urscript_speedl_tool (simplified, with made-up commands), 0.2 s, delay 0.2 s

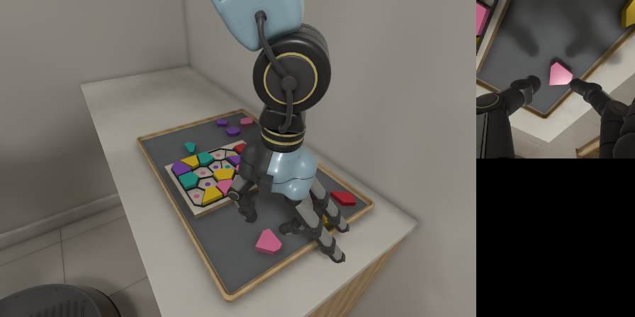R 63 369 291, 0 100 1, 92 1 -40, 43, tips 0 -35 176, 30 124 157, 0 32 178, -30 123 159. Camera 444, 1 62 79, 100 -2 0

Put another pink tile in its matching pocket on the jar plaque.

speedl(in_tool([-0.001, 0.005, 0.012, 0.00, 0.00, 0.00]), a=5)
rq_move(181)
set_thumb([0.000, 0.000, 0.000])
set_index([0.000, 0.000, 0.000])
set_middle([0.000, 0.000, 0.000])
set_ring([0.000, 0.000, 0.000])
